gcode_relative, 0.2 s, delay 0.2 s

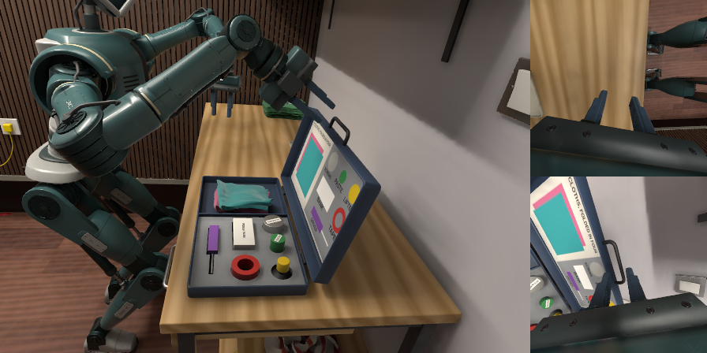R 574 -391 298, 81 -2 -58, 58 -2 81, 26. L 377 36 148, -2 -9 -100, -96 27 0, 40. Base. Camera 374 -997 474, 14 87 -47, 99 -11 8

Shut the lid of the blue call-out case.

T1 G91 G1 X16.5 Y1.1 Z-10.1 A0.0 B0.0 C0.0 S21.1
